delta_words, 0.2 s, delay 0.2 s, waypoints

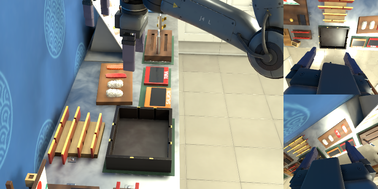R -147 515 1240, 0 100 0, 41 0 91, 94. L -19 477 891, -2 100 0, 22 1 98, 94. Base. Camera 784, 0 56 83, 100 0 0

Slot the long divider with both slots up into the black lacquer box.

R right 0 L left 82 down 73 away 10 tipaway 3 ccw 40 tipleft 4 close 59 B500500500
